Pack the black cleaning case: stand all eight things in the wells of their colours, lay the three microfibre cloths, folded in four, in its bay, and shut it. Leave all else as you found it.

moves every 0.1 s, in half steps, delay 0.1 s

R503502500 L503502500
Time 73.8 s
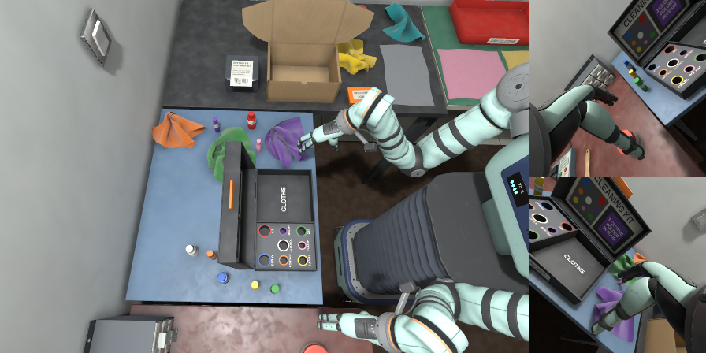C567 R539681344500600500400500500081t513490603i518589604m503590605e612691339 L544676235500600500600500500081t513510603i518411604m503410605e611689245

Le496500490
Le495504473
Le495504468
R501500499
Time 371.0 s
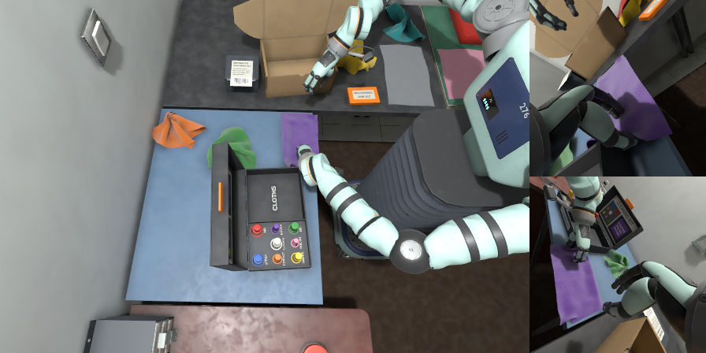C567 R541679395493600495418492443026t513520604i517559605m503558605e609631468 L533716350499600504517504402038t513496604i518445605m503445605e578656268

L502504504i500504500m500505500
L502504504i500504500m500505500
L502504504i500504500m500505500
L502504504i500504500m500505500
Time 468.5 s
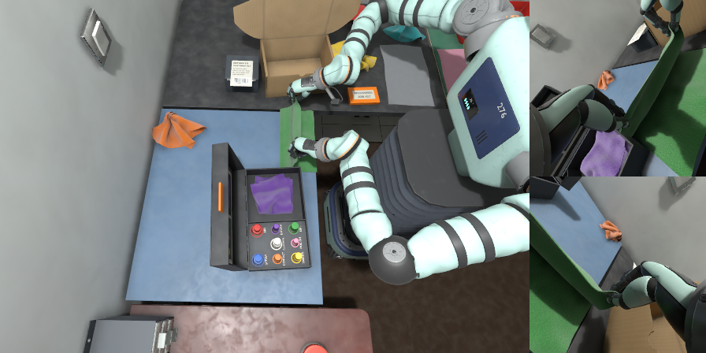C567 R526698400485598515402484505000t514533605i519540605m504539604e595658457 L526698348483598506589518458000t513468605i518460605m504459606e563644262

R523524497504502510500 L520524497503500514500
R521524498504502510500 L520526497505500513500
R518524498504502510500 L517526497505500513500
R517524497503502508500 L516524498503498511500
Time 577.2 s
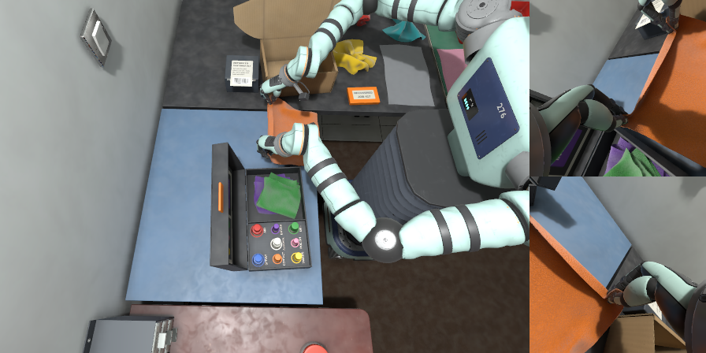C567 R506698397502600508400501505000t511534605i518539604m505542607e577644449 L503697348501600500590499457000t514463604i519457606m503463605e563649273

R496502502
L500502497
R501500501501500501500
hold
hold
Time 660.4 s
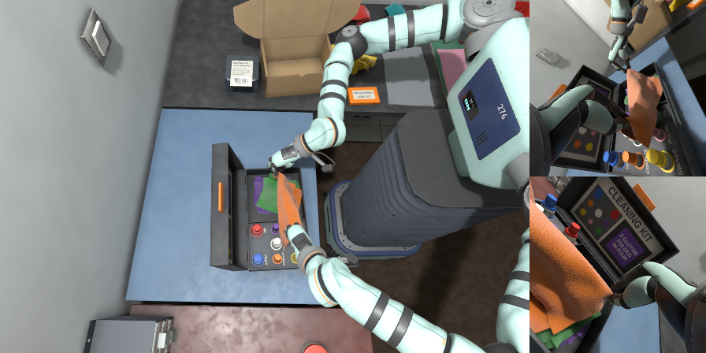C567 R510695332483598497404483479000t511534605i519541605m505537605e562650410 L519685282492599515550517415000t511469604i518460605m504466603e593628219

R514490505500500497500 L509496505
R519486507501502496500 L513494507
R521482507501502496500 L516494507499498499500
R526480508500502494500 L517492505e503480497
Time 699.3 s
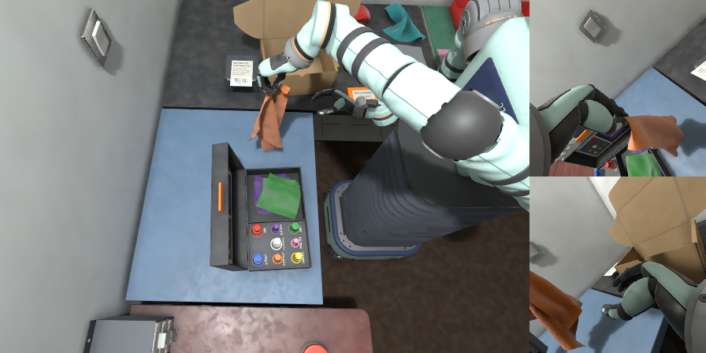C567 R542687385408517466466500594035t513516604i518563605m504563605e654697412 L504640362500600500600500508000t512466604i519459605m504466603e566584300

hold
hold
hold
hold
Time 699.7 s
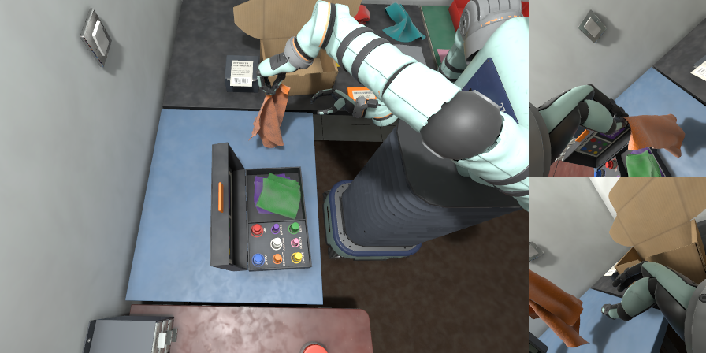C567 R542687385408517466466500594035t513516604i518563605m504563605e654697412 L504640362500600500600500508000t512466604i519459605m504466603e566584300

hold
hold
hold
hold
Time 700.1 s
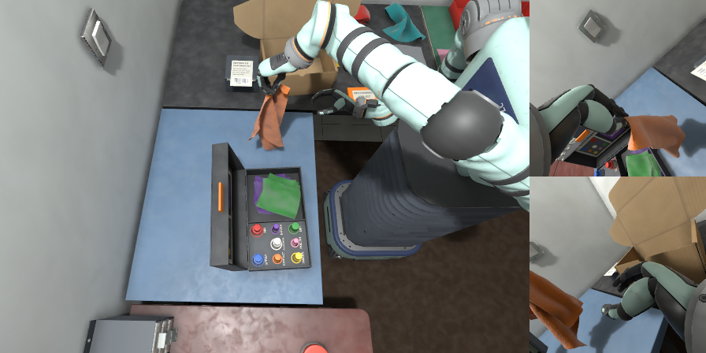C567 R542687385408517466466500594035t513516604i518563605m504563605e654697412 L504640362500600500600500508000t512466604i519459605m504466603e566584300

hold
hold
hold
hold
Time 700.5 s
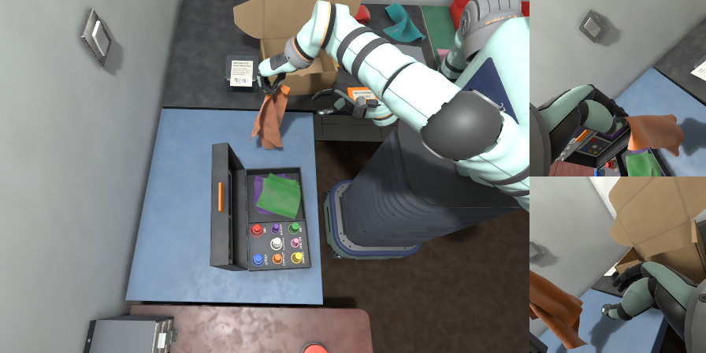C567 R542687385408517466466500594035t513516604i518563605m504563605e654697412 L504640362500600500600500508000t512466604i519459605m504466603e566584300

hold
hold
hold
hold
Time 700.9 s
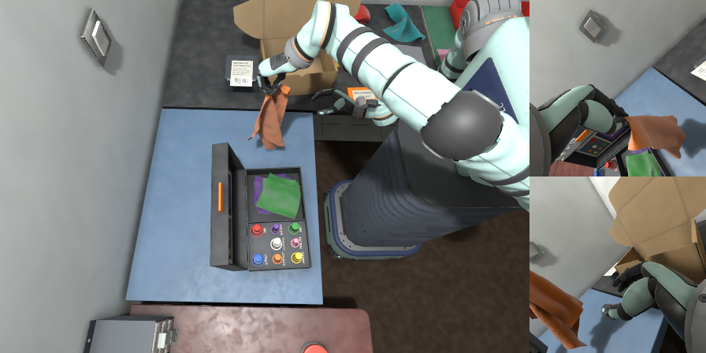C567 R542687385408517466466500594035t513516604i518563605m504563605e654697412 L504640362500600500600500508000t512466604i519459605m504466603e566584300

hold
hold
hold
hold
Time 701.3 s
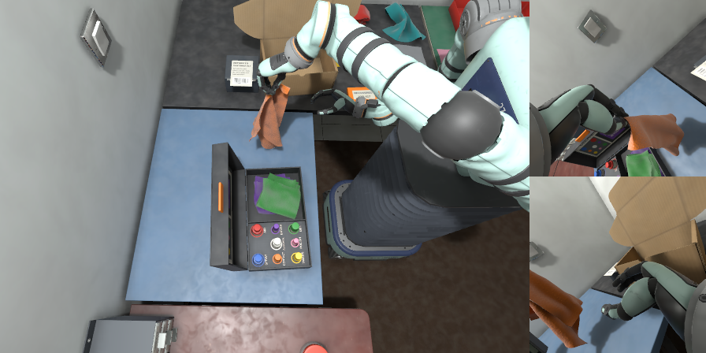C567 R542687385408517466466500594035t513516604i518563605m504563605e654697412 L504640362500600500600500508000t512466604i519459605m504466603e566584300

hold
hold
hold
hold
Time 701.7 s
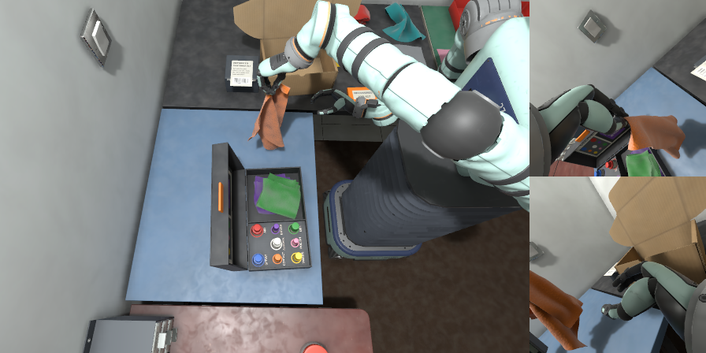C567 R542687385408517466466500594035t513516604i518563605m504563605e654697412 L504640362500600500600500508000t512466604i519459605m504466603e566584300

hold
hold
hold
hold
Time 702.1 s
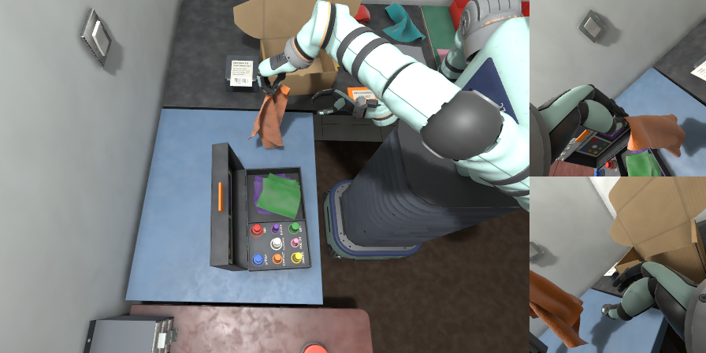C567 R542687385408517466466500594035t513516604i518563605m504563605e654697412 L504640362500600500600500508000t512466604i519459605m504466603e566584300

hold
hold
hold
hold
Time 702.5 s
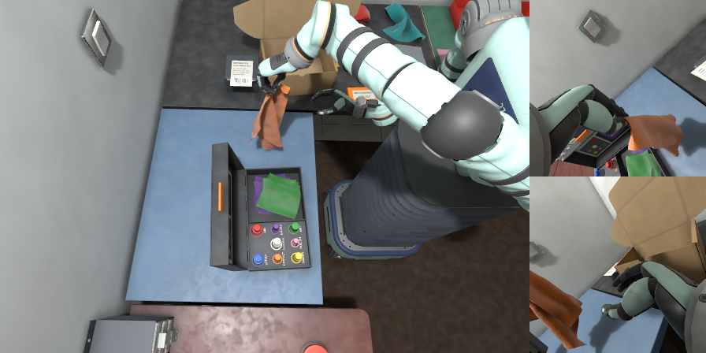C567 R542687385408517466466500594035t513516604i518563605m504563605e654697412 L504640362500600500600500508000t512466604i519459605m504466603e566584300

hold
hold
hold
hold
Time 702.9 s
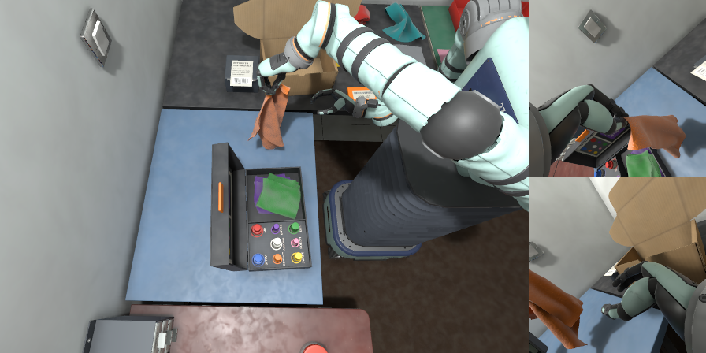C567 R542687385408517466466500594035t513516604i518563605m504563605e654697412 L504640362500600500600500508000t512466604i519459605m504466603e566584300

hold
hold
hold
hold
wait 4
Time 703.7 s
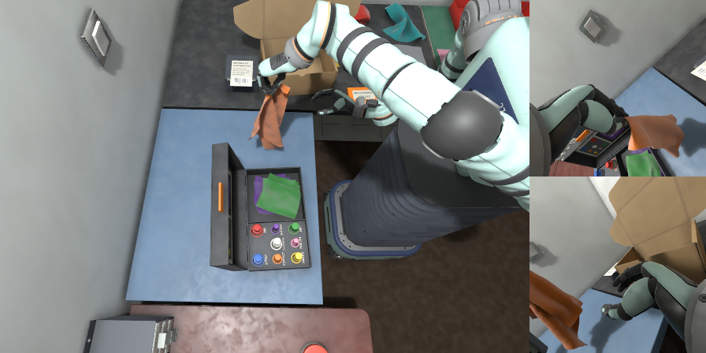C567 R542687385408517466466500594035t513516604i518563605m504563605e654697412 L504640362500600500600500508000t512466604i519459605m504466603e566584300

hold
hold
hold
hold
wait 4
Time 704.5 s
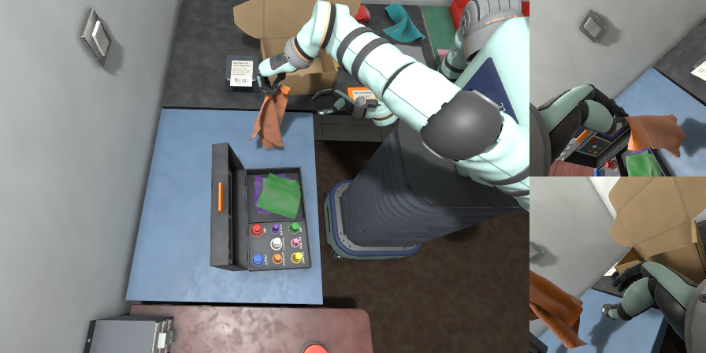C567 R542687385408517466466500594035t513516604i518563605m504563605e654697412 L504640362500600500600500508000t512466604i519459605m504466603e566584300

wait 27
L503498497
L503494497
L501488499
L501480499
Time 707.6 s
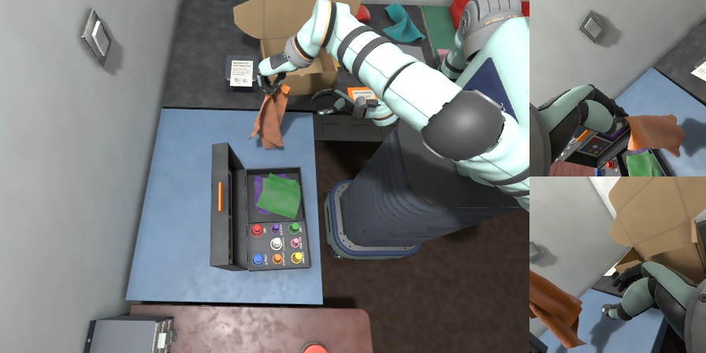C567 R542687385408517466466500594035t513516604i518563605m504563605e654697412 L504639362500600500600500508000t512466604i519459605m504466603e566584300

L504476498
L503472497
L501470499
L501472499
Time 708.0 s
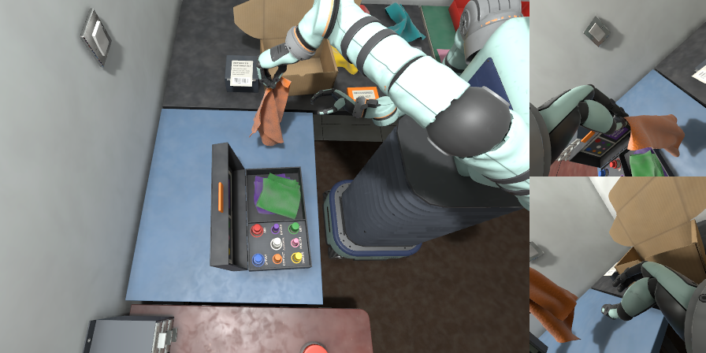C567 R542687385408517466466500594035t513516604i518563605m504563605e654697412 L504634362500600500600500508000t512466604i519459605m504466603e567582300

L503472497
L504470498
L504470498
L503472497
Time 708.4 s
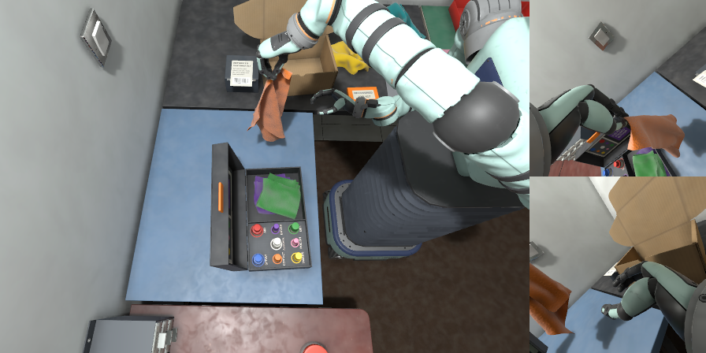C567 R542687385408517466466500594035t513516604i518563605m504563605e654697412 L504627362500600500600500508000t512466604i519459605m504466603e568580300

L501474499
L501478499
L503486497
L503492497
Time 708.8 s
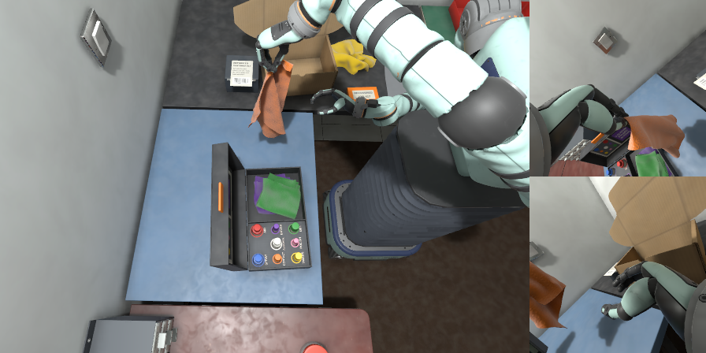C567 R542687385408517466466500594035t513516604i518563605m504563605e654697412 L504620362500600500600500508000t512466604i519459605m504466603e569579301

hold
hold
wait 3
R498502496
R493504493497498500500
